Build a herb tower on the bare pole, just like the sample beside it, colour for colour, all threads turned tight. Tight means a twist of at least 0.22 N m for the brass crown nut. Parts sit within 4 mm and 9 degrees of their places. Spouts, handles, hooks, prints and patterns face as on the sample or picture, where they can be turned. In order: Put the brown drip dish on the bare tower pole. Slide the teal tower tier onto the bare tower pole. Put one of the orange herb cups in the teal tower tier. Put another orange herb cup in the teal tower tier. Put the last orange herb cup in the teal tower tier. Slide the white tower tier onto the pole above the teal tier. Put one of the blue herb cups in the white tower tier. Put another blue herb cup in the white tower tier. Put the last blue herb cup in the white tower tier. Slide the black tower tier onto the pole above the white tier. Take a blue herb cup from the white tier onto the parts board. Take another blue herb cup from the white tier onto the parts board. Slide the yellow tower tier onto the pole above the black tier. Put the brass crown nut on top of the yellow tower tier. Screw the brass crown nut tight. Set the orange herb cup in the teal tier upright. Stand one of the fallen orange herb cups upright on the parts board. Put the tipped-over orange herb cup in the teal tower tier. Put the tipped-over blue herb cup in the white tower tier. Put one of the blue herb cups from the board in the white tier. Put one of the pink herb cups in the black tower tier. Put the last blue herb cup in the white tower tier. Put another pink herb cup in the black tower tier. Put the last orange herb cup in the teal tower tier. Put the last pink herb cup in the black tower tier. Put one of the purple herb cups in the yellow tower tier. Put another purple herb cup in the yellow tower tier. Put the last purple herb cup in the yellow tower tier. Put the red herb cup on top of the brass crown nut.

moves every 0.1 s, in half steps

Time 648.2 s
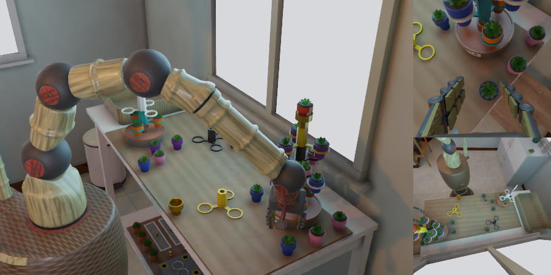C530 R556717500510590543596502473067e463592486

R516526474
R505510491
hold
hold
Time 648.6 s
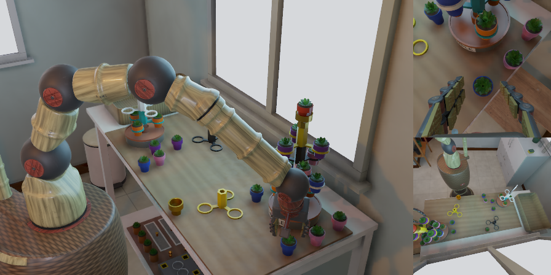C530 R557719498511590543596501473067e466595484

hold
hold
R496498502
hold
hold
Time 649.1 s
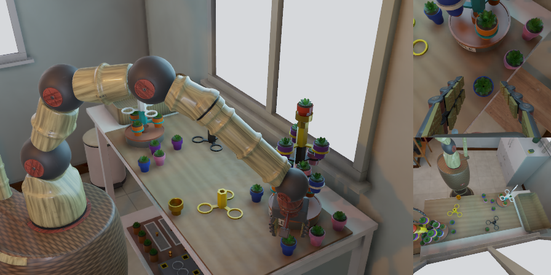C530 R557720498511590543596501473067e466595484

R496496502
hold
hold
R497506499499500498500
